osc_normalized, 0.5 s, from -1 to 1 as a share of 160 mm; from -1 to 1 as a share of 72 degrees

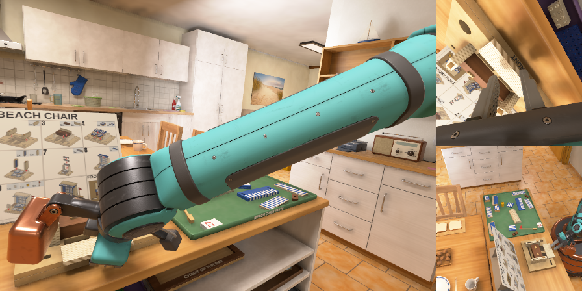R 306 519 859, 66 29 -70, -75 11 -66, 30. Base. Camera -127 427 1136, 95 -24 -18, -22 -97 9

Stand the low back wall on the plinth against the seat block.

[0.020, 0.006, -0.050, -0.122, -0.127, 0.140, 0.45, 0.000, 0.000, 0.000]
